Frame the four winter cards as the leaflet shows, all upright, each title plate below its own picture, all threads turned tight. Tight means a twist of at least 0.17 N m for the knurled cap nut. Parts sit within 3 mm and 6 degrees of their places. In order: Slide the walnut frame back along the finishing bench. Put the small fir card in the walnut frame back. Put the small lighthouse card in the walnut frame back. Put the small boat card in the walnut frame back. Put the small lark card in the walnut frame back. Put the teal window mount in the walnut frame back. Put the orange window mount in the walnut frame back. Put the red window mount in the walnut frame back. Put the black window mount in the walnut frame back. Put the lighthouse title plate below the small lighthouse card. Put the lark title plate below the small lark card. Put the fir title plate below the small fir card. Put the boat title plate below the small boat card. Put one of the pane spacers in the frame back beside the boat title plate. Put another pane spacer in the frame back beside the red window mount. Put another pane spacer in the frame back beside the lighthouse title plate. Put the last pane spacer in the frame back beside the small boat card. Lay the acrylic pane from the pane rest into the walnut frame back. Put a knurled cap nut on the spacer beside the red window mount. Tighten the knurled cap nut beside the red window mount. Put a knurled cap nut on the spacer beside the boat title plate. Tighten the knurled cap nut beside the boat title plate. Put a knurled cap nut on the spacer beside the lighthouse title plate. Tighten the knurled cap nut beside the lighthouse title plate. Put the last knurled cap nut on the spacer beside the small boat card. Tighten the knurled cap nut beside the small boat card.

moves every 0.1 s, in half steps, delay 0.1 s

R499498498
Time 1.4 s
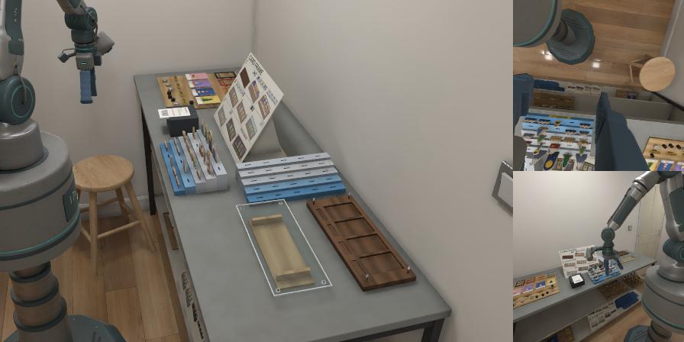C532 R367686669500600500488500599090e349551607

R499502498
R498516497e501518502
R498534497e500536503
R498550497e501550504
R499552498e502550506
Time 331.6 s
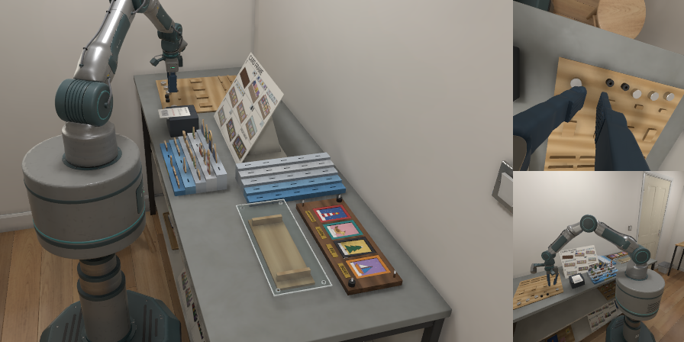C532 R416724777496598517477483596021e400609688

R477530525
R488520514
R492512506
R497504502501498502500
hold
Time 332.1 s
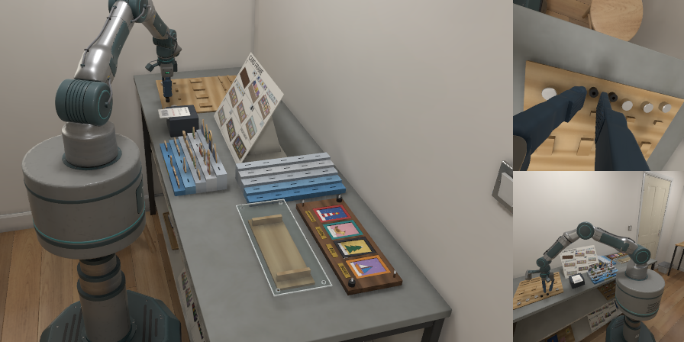C532 R411732784496598518477482596021e398617693

hold
hold
hold
hold
hold
R498496497
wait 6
R500510503
R499522506502502499500
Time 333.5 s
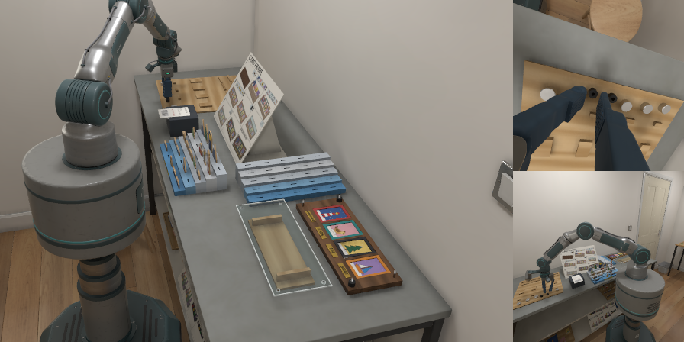C532 R410732784495598518476481595021e398617693

R499528506
R498522504
R498518501
R498518497
R498512497
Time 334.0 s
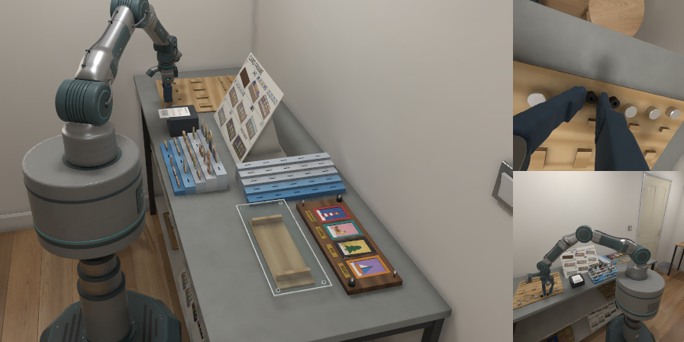C532 R410739786496598518477481595021e398622695

R499506496
R500502497
hold
hold
R498498497500500500493
hold
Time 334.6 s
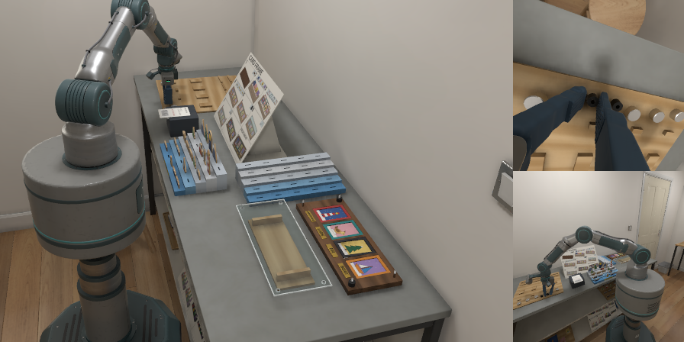C532 R410740786496598519477481595021e399623696

hold
hold
hold
R499498498500500500496
hold
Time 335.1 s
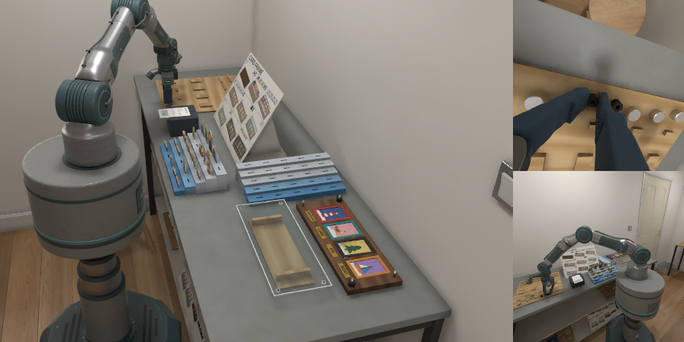C532 R410740786496598519477481595017e399623696

hold
R499482498
R499466498
R499458498
R498464497
R498474497
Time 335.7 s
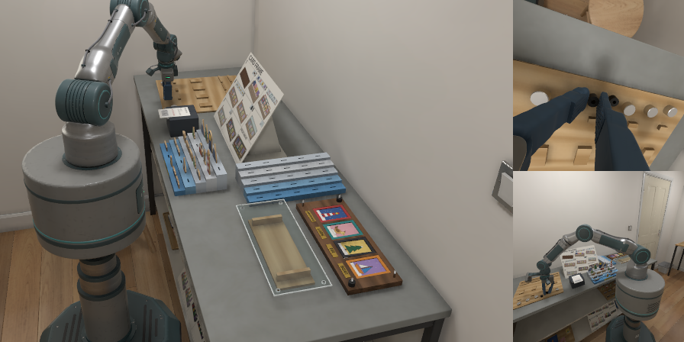C532 R410736786496598519477481595017e398620695

R499482498
R499490498
hold
hold
hold
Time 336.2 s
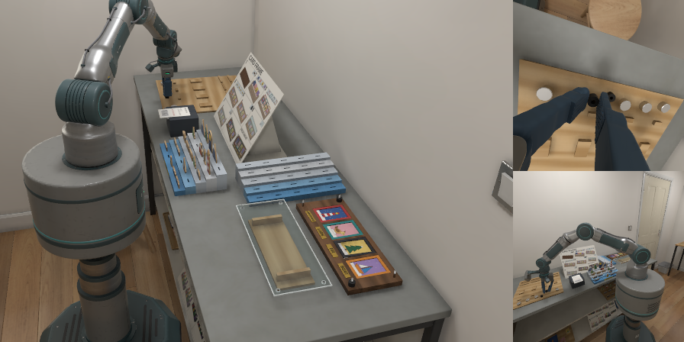C532 R410732786496598519477481595017e398618694

R504476489
R513454475
R533430445
R550424417
R562428397
R566438389
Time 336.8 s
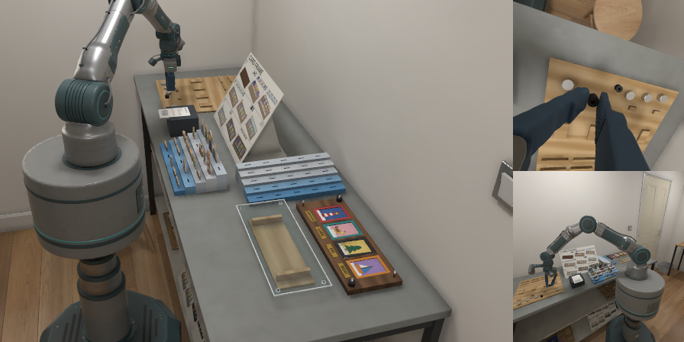C532 R417721776496598520477480595017e401605686

R568448385497498500500
R569454382
R569460379
R569464377
R569468377
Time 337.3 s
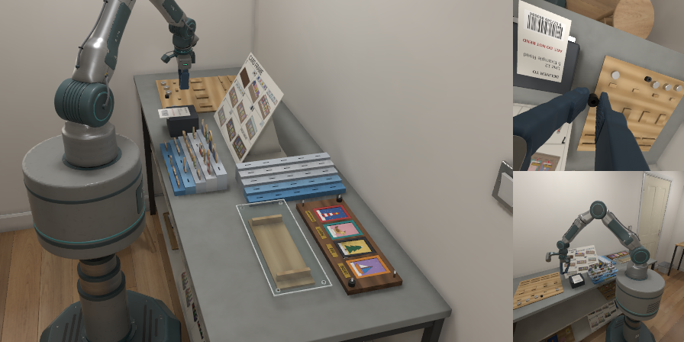C532 R434708748496598520476480595017e407587666

R569472377
R569476377
R569478377
R571480375498498501500
R571484375
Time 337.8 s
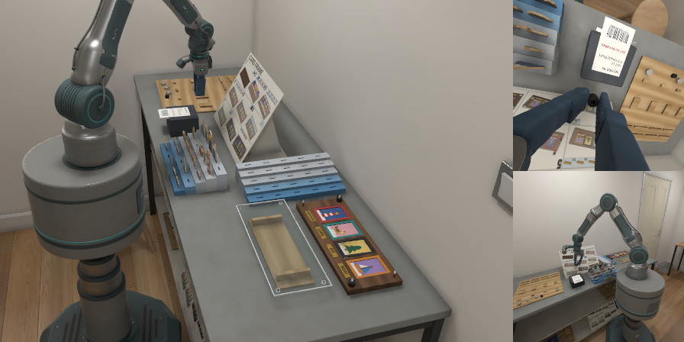C532 R452702718496598520476480595017e413576647

R573488374
R571490375
R571492375
R573496374
R575498377
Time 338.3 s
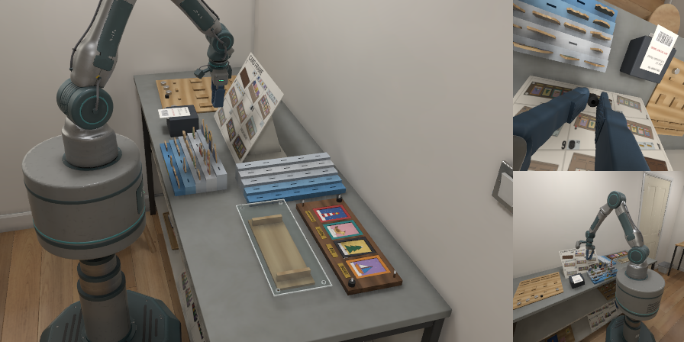C532 R471699687495598520475480595017e418572632

R575500377
R575504377
R578508378499498498500
R578512378
R579514379
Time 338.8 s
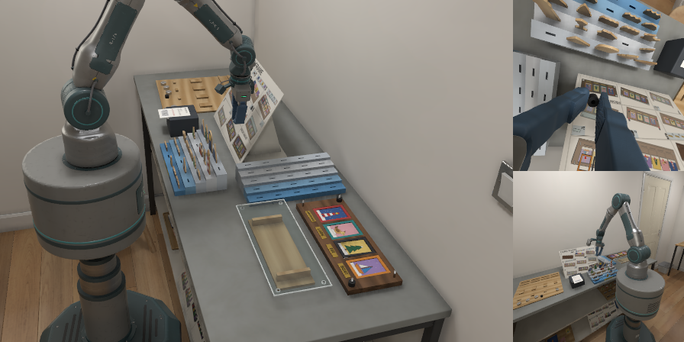C532 R490700657495598520475480595017e427574620

R579518382
R582522383
R583526384
R584530386
R584536389
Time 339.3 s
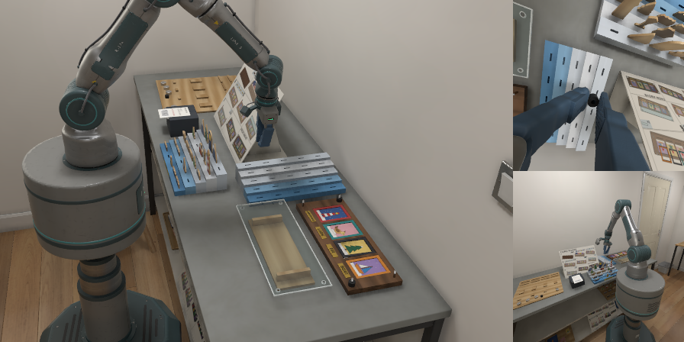C532 R510705628495598520474480595017e441581609

R583544391
R584552399
R581560408499498498500
R569562425
R553560444
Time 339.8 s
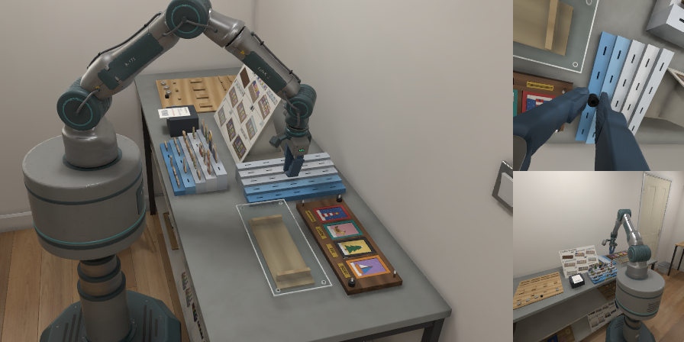C532 R532717602494598519474480594017e458598596

R533548467
R518538484
R508524494
R503514498
R500506500
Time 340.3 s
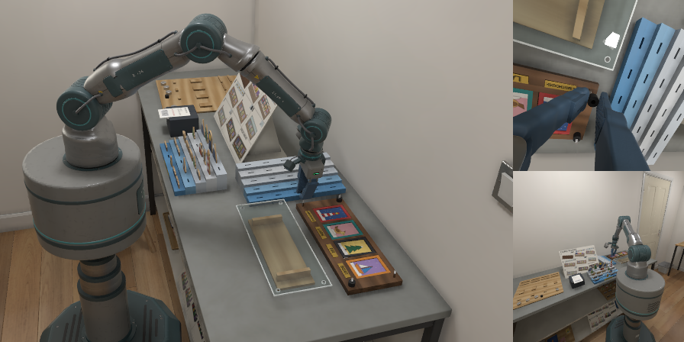C532 R540728594495598519473480594017e466610592

hold
hold
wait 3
R498496504
R496496505
hold
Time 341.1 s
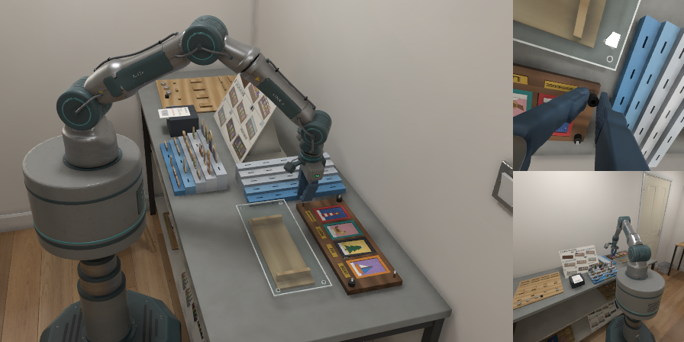C532 R540729593495598519473480594017e467610591

R497498502
hold
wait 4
R498504501
R500512500
R500516500
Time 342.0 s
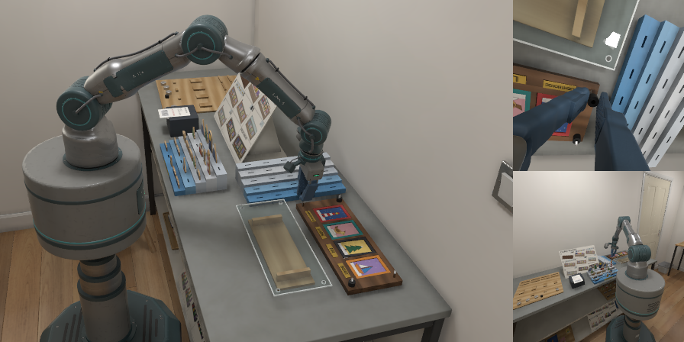C532 R540730594495598519473480594017e467611592

R500512500
R498508501
R497506502
hold
hold
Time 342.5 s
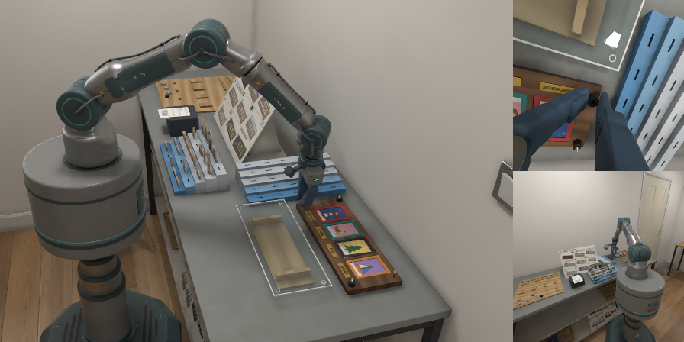C532 R541733594495598519473481594017e468613591

hold
R497506500
R497516500
R498518501
R498512501
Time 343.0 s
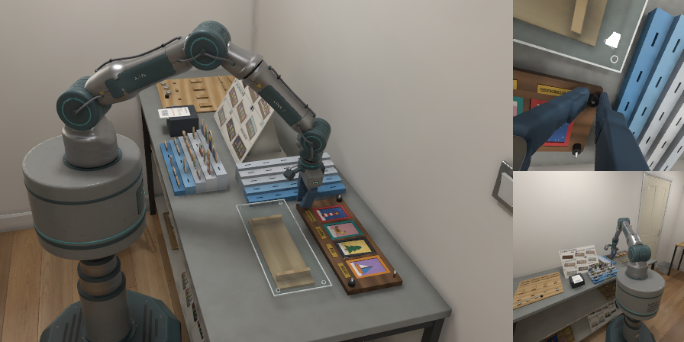C532 R540736594495598519473480594017e469614591

R498504501
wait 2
R497498502500500500510
R497498502500500500504
hold
R498496501
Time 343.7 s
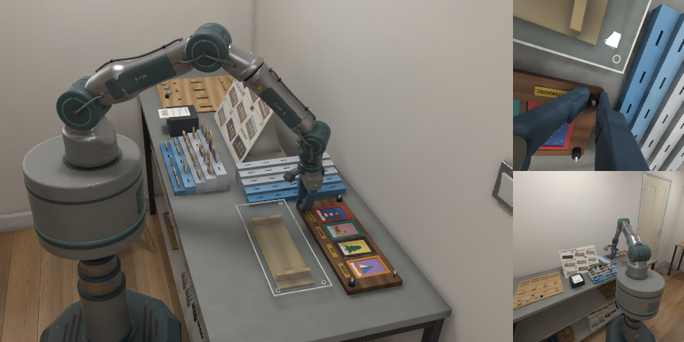C532 R540737594495598519473480594017e469615591

R498494501
R497480502
R496466505
R498458504
R498462504
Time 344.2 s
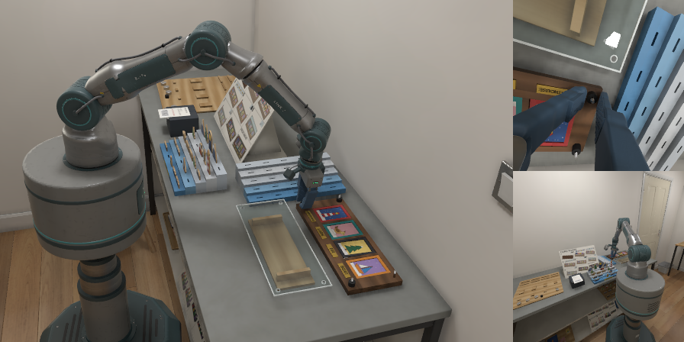C532 R540734594495598519473480594021e468613592

R498474501
R498482501
R498490501
hold
hold
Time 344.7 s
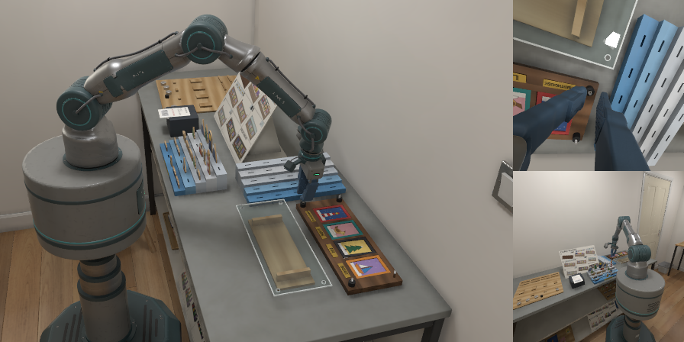C532 R540729594495598519473480594021e467610592

hold
R486478511
R468460524499498498500
R440448550499494498500
R417452576500488500500
R404460596500486500500
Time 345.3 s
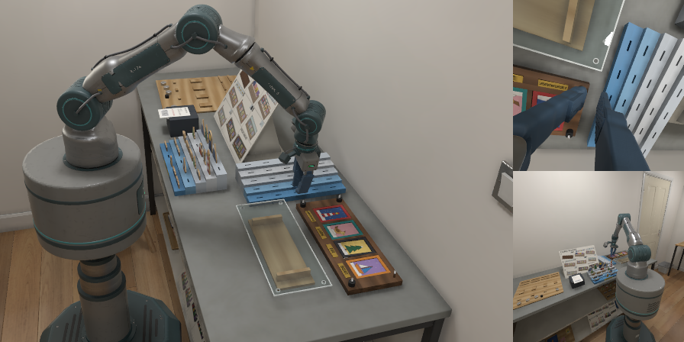C532 R535723599495598518472481594021e462602595

R402466602498484501500
R406472607500484503500
R409476612501484502500
R414480615501484502500
R417480619501484502500
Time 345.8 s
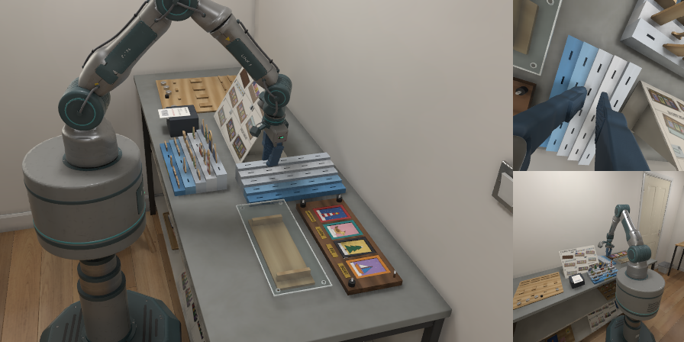C532 R512715624493598517460482590021e447586608

R421482621501484502500
R424484621501484502500
R427486621501484502500
R428486623501484502500
R430488626501486502500
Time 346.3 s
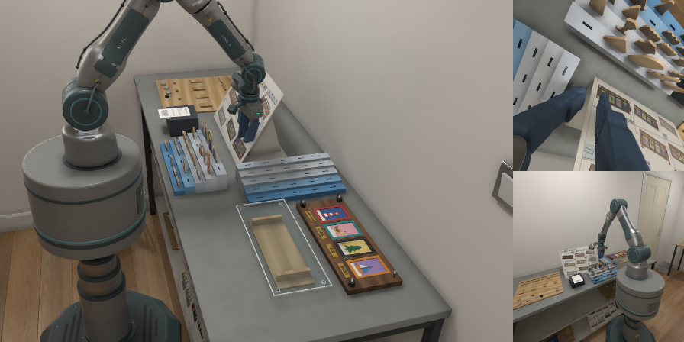C532 R492711654491598515448482583021e435579622

R431488628503486500500
R433490627503486500500
R433492627503484500500
R433494627501486502500
R434496628502486503500
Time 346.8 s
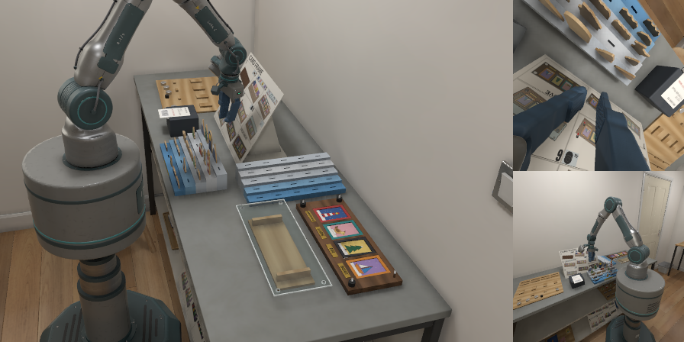C532 R474709685489598514437482576021e427578637

R433498627504486502500
R435500625503486500500
R433502627503488500500
R433504627501488502500
R430508626503488500500
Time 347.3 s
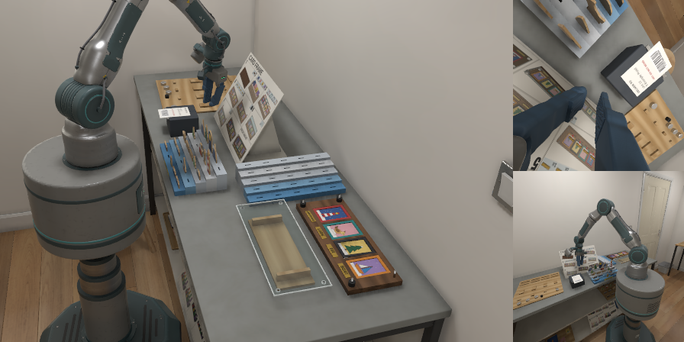C532 R456710720487598512428482568021e420585657

R429510625503488500500
R427512621503488500500
R428514623503490500500
R427518621503490500500
R424522621503490500500
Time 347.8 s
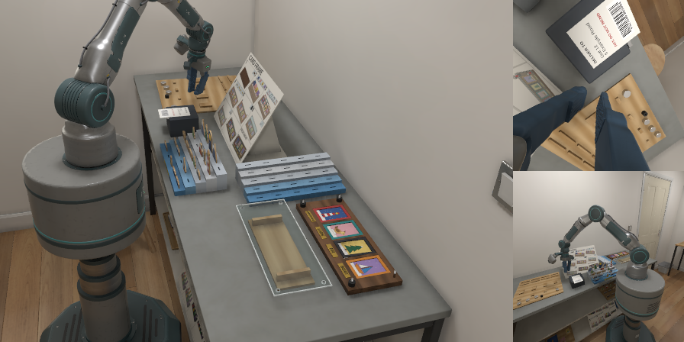C532 R440712748486598511423482561021e414594671

R422526619503490500500
R420530616503490500500
R422536612501490502500
R423542607501490502500
R432544589
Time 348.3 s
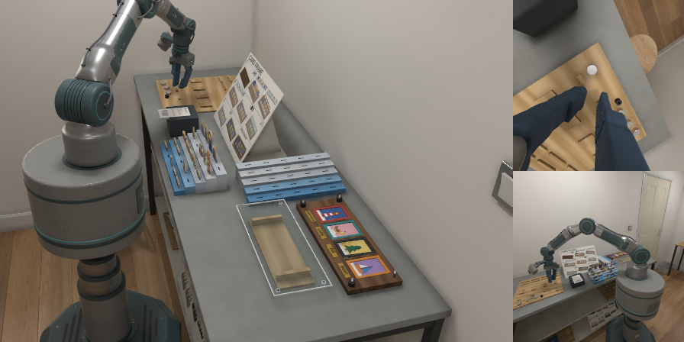C532 R420720778485598509418482554021e406614689

R445544570
R464536545
R479530526503498500500
R490518513
R492512506503500500500
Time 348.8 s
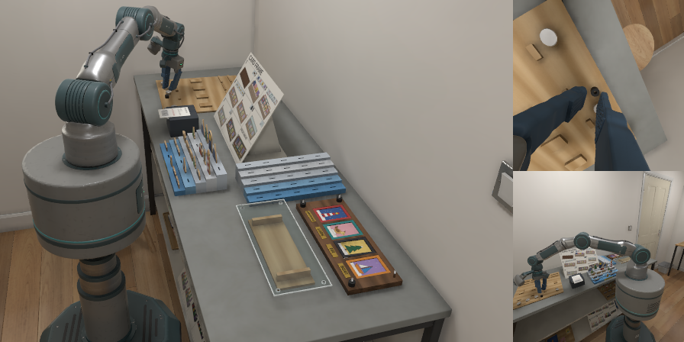C532 R408730793484598509416482551021e401634700

hold
hold
R500498497
hold
hold
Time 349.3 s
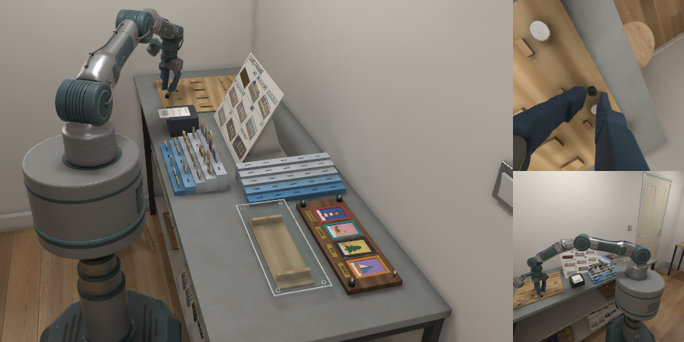C532 R408732795484598510416481551021e400636700

hold
hold
R498496494
hold
R498496494
hold
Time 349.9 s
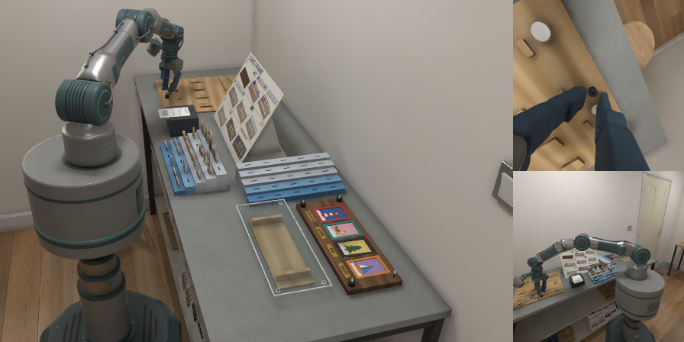C532 R408732794484598510416481551021e400635700

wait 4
R494510499
R491522502
R490528500
R494524499
R496518498
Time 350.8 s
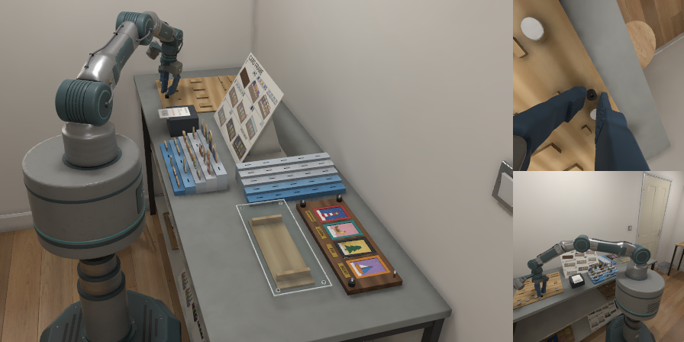C532 R406736795484598509416481551021e400638701

R498516497
R500512497
R500508497
R500502497
hold
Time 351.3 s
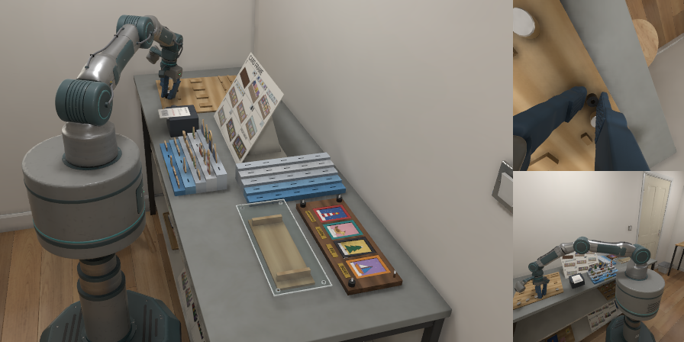C532 R406740795484598510416481551021e400641701

R499498496500500500493
hold
hold
R498498497
hold
hold
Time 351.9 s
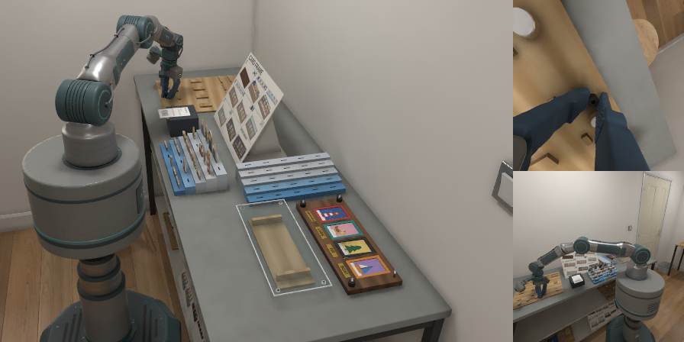C532 R407740795484598510416481551016e400641701

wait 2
R498482497
R498466497
R499458498
R499464496
R499474496
R499480498
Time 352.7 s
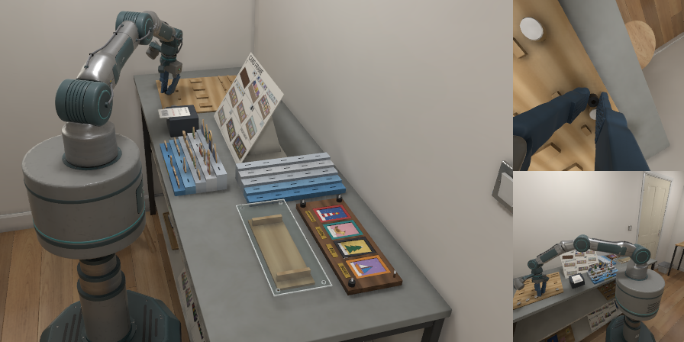C532 R406734795484598510416481551016e400637700

hold
hold
hold
R508480484
R519462468
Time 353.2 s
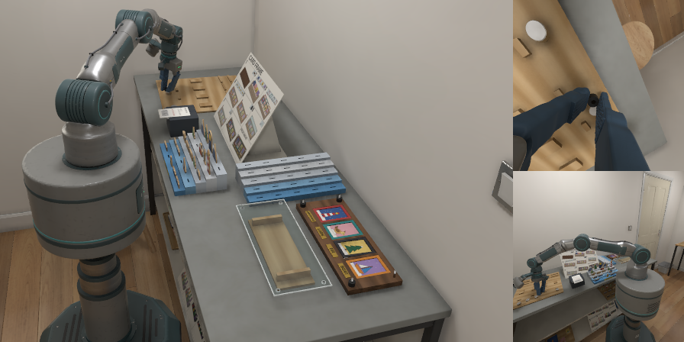C532 R406732795484598510416481551016e400636700

R538440444
R552434420
R567440403
R573454394
R575466390
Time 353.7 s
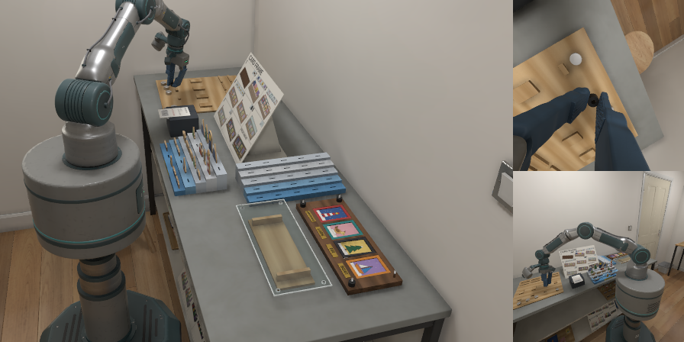C532 R417720780484598511416481551016e405615690

R576470389
R578470388
R578468391
R576464392
R576462392
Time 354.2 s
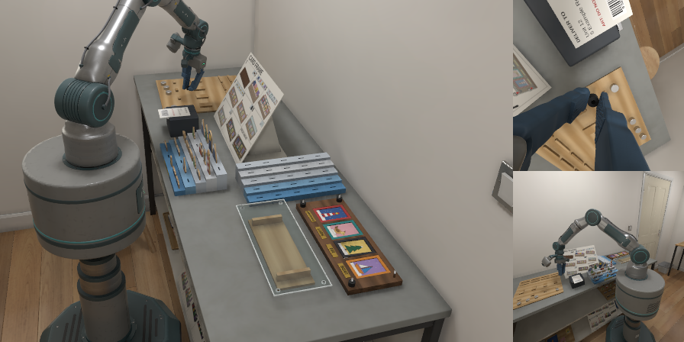C532 R437713753484598511416480551016e414597674

R576464392
R574472396
R564488409
R550504427
R534512449
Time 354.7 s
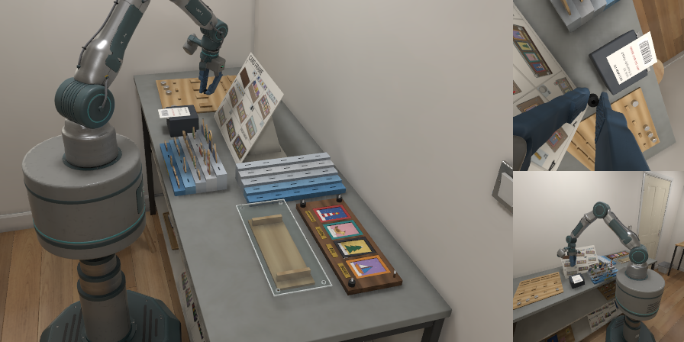C532 R456706728484598511416481551016e421587658

R521514469
R513510480
R505508486
R503502490
hold
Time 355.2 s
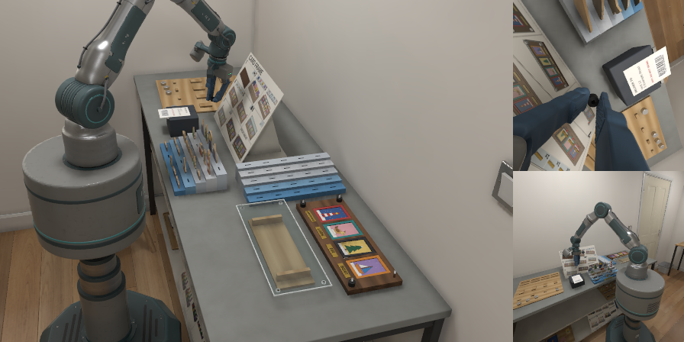C532 R462709720484598510416481551016e424587656

hold
hold
hold
B501496500
B502488500
B503477500
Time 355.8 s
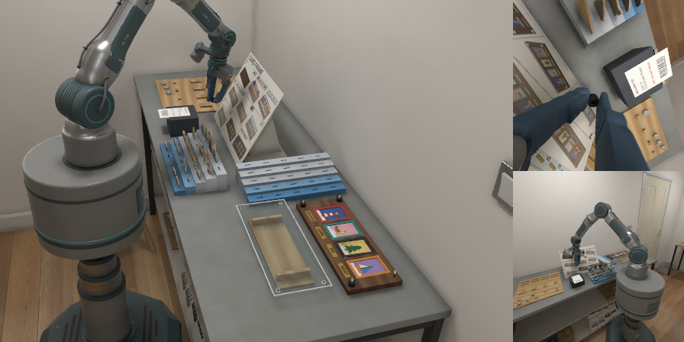C532 R462710719484598509416481551016e425587655

B504468500
B506459500
B508452500
B509444500
B509438500
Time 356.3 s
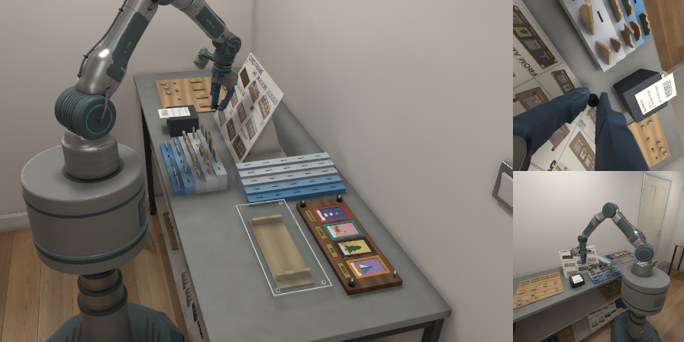C532 R468710700484598509416481551016e429587639

B510433500
B511429500
B511427501
B511425501
B511426500
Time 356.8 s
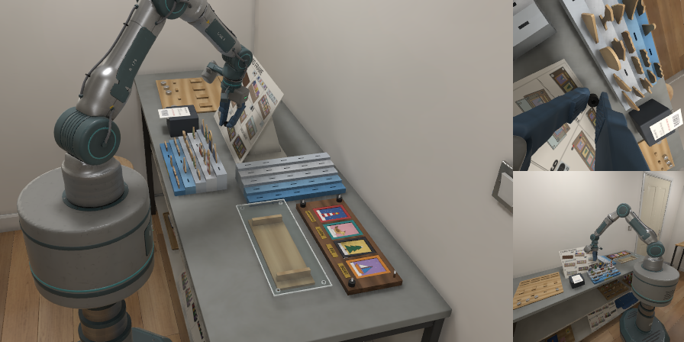C532 R477710667484598509416481551016e439587606

B511427500
B511430500
B510433500
B509439500
B508446500
